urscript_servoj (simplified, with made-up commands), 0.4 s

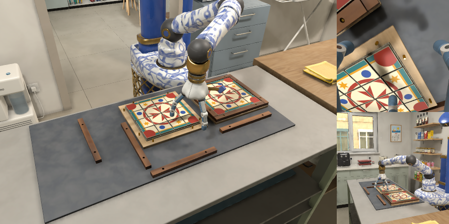R joints -28 59 -78 94 58 77 1, 522 -154 68, 0 -1 -100, 49 -87 0, 132, tips 0 -72 147, 65 38 147, -65 38 147. Torso joints 521. Base. Camera 1179 -601 680, -70 37 -61, 46 89 1
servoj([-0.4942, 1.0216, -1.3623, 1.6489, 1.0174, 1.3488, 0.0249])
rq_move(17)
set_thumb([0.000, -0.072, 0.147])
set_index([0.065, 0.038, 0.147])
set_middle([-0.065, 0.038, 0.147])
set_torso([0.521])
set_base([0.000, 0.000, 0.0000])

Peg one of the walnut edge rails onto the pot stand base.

servoj([-0.2180, 1.1451, -1.2736, 1.1788, 1.0615, 1.4798, 0.1764])
rq_move(69)
set_thumb([0.000, -0.064, 0.147])
set_index([0.049, 0.028, 0.147])
set_middle([-0.050, 0.029, 0.147])
set_torso([0.520])
